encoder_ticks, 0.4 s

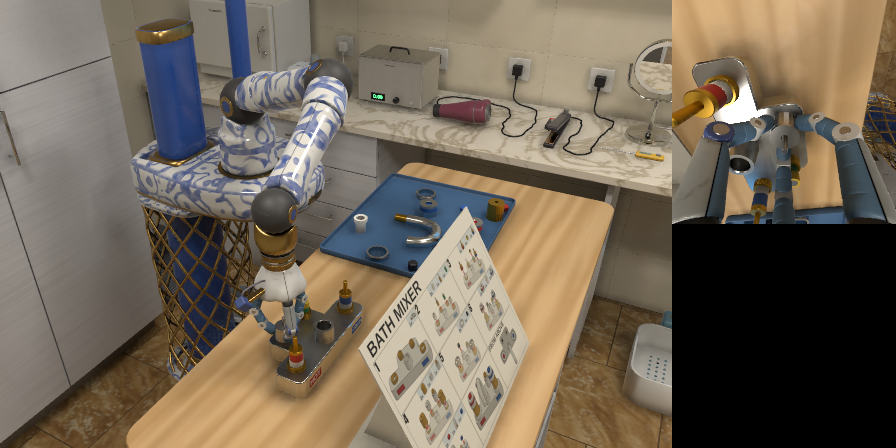R joints 14 66 -59 82 60 66 135, 430 -399 63, 0 1 -100, -79 62 0, 28, tips 0 -21 145, 19 12 146, -19 11 146. Torso joints 591. Base. Camera 959 -1096 810, -44 74 -52, 86 50 -2
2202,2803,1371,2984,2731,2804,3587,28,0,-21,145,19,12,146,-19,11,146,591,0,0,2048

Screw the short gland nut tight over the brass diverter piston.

2216,2782,1407,2981,2692,2784,3259,33,0,-24,146,22,13,146,-21,13,146,592,0,0,2048
